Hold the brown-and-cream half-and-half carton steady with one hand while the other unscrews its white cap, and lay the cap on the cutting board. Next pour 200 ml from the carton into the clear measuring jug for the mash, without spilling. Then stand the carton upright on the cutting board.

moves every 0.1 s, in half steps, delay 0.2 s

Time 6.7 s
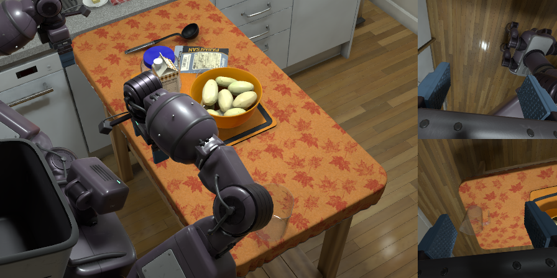C548 R458754473499600500450500587094e510726407 L387754564500600499550499413094e317747530

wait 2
L500504506
L502508514498500496500e500510512
L505514522496500494500e501518522
L507520530494500492500e503524530
L509526538492498492500e505528536
L513530546492498492500e509534544
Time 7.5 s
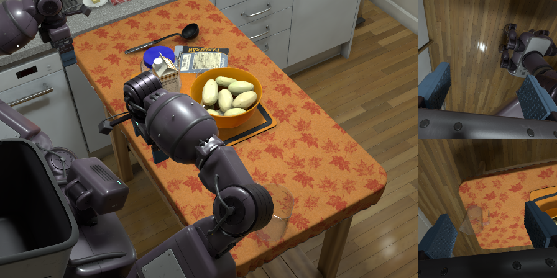C548 R458754473499600500450500587094e510726407 L388757568504600497550495413094e317750534

L522536551492500490500e514538550
L530542553492502490500e518540555
L536544555490502492500e524540559
L544546555492502494500e532538561
L554550554492502494500e540536561
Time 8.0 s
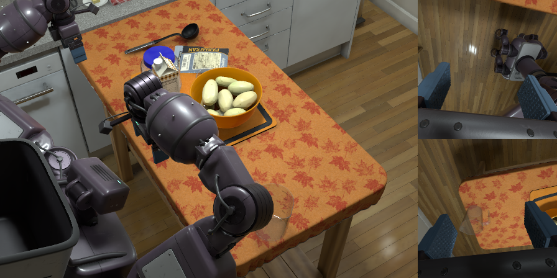C548 R458754473500600500450500587094e510726407 L394766580512599489549484414094e321760547

L564550552494502496500e548534561
L572548548494504498500e556528560
L575544542e560520556
L579540538500504502500e564514552
L579534532502504504500e567504546
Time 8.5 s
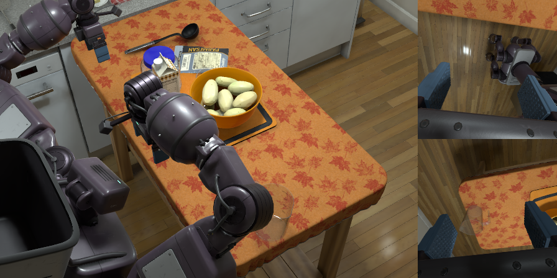C548 R458754473500600500450500587094e510726407 L410778593514597482546478414094e333767562

L581528527504506506500e569496540
L577522524508506508500e567494536
L571514520510504508500
L564508514512502508500
L558506512512502508500
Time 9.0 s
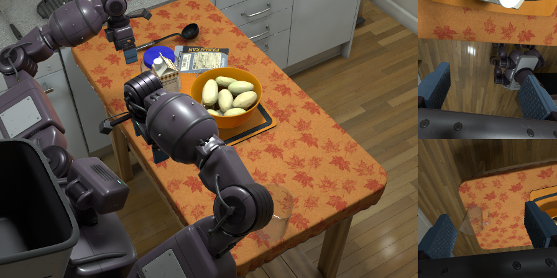C548 R458754473500600500450500587094e510726407 L430785600508599486543484411094e351767572

L552500512512502506500e548480508
L542496511510502506500e540474503
L534492507510502504500
L526494505510502504500
L520496505508500504500
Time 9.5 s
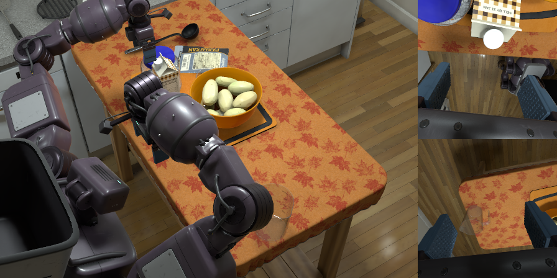C548 R458754473500600500450500587094e510726407 L442785602502600496542495410094e362761574

L514496506506500502500
hold
hold
hold
hold
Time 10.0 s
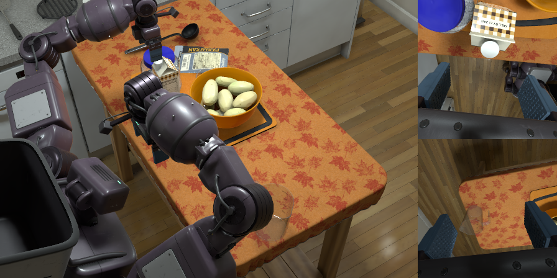C548 R458754473500600500450500587094e510726407 L445784603500600500542500409094e366760575

hold
L508508504
L518518507
L532536515500500502500e526490501
L543552519
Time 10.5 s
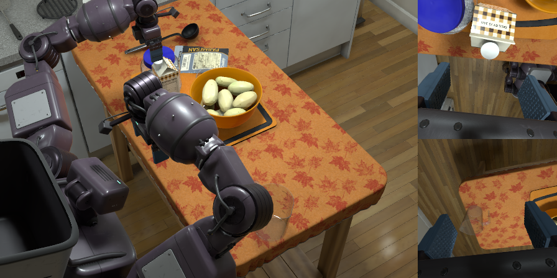C548 R457754473500600500450500587094e510726407 L447786604501600500542500409094e367760575

L541562517
L526570511
L512570506
L504566502
L500552500
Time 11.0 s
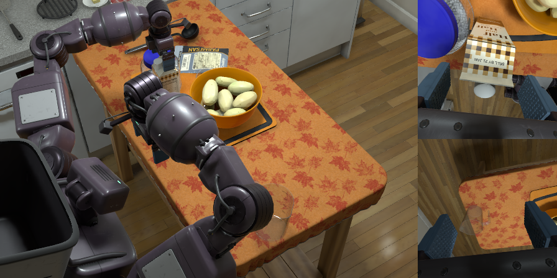C548 R458754473500600500450500587094e510726407 L454801607499600500542500409094e373760576

L498536500
L500518500
L500506500
hold
hold
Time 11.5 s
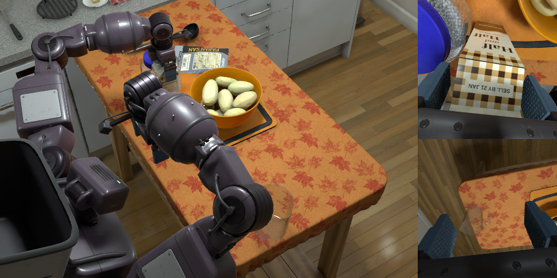C548 R458754473500600500450500587094e510726407 L454809607500600500542500409094e373762577

hold
L500500500500500500460
L500500500500500500460
L500500500500500500460
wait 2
L500500500500500500460
L500500500500500500460
L500500498500500500490
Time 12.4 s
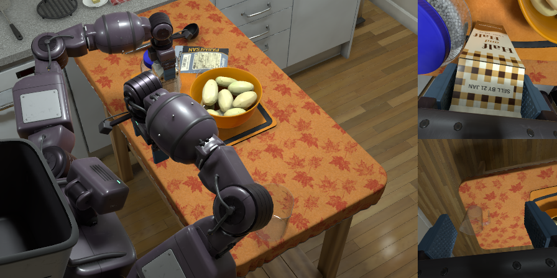C548 R458754473499600500450500587094e510726407 L454809607500600500542500409069e373762577

L500500498500500500490
L500500498500500500490
hold
L500500500
hold
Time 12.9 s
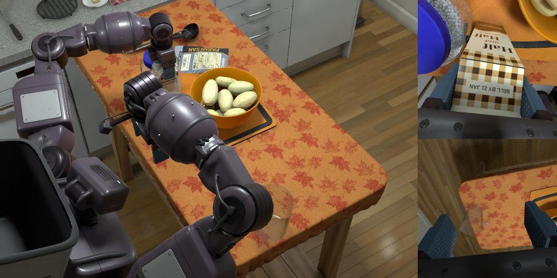C548 R458754473499600500450500587094e510726407 L454809607500600500542500409069e373762577

hold
hold
R498506504502504504500 L500490494
R494516508504506508500 L502478486
R489530516506512514500 L505460468
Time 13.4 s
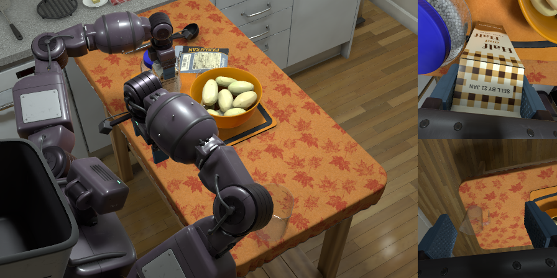C548 R458754473499600500450500587094e510726407 L454809607500600500542500409069e373762577

R483538521509518520500 L508448450500502498500e494482492
R479546527511522526500 L512454426500504498500
R481548533513524528500 L517472411500506500500
R483548537513524528500 L527488403500508500500
R485546538513524528500e520526503 L535494405500508500500
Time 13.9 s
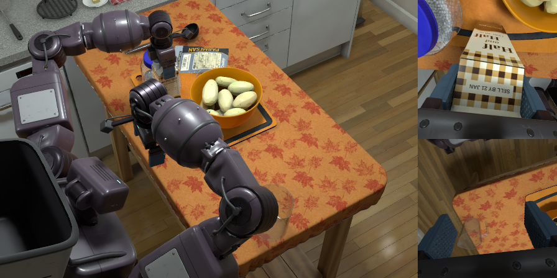C548 R454762479484598508464487592094e514732408 L456801595500600500541500409069e371759576

R485542538513524528500 L543494407500508500500e534480497
R485538538513526528500 L549494410500510500500e546476497
R489536538513524530500 L555496418500514500500e556472494
R491536540513524530500 L558502426500516500500e562476494
R495534542513524528500 L560506436500518500500e566478492
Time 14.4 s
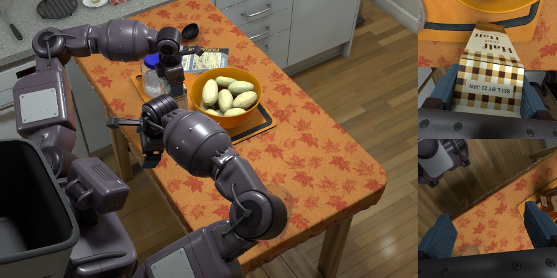C548 R450773489465591524490471595094e519738409 L466801572500600500533500406069e380755575

R497532542515526528500 L558512444500520500500
R501530542515526528500 L541520463500514500500
R503528542513524528500 L521528479500508500500
R503524542511522526500 L504530494
R505522538511520524500 L500524500
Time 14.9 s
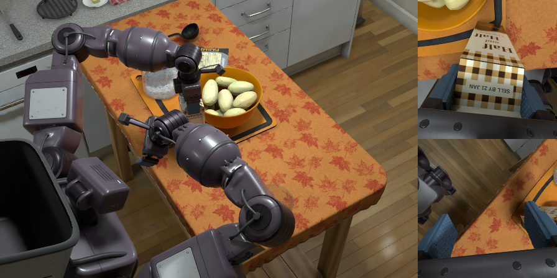C548 R450782499452576543519461590094e524746411 L479805558500600500520500402069e393752574

R507516528509516518500
R505510518506512512500
R500504508504506506500 L498498500
hold
hold
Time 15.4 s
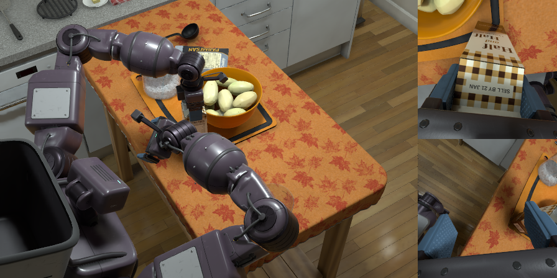C548 R451786507448565555538460583094e525749411 L479809558500600500519500402069e394753574

R502500500
hold
L500494500
hold
hold
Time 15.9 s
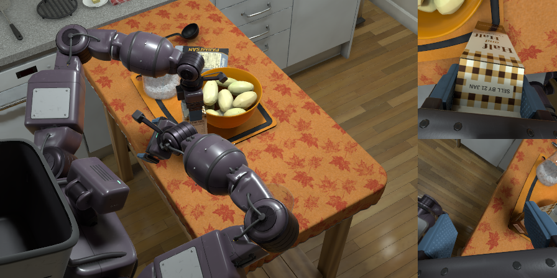C548 R451786507448564556538459583094e525749411 L479809558500600500519500402069e394753574

hold
R500502504502504504500 L498500498500500500526
R502506512502508508500 L498498500
R509512522506512514500 L500490500500500500500
R515518532509518520500 L500476500
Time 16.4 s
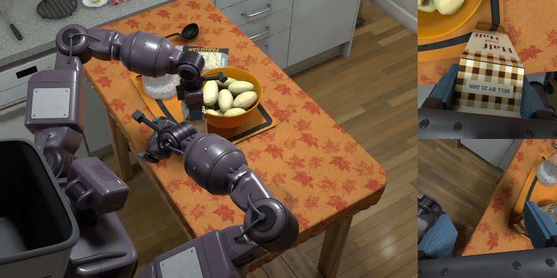C548 R451786508447563557540459582094e525749411 L479809558500600500519500402069e394753574

R519520537511522526500 L500456500
R521520539513524528500 L498434500
R523518539513524526500 L492426500500508500500
R525520535511524526500e442416516 L488430500500516500500e488480490
R531518535511524526500e431410524 L480446501500524500500
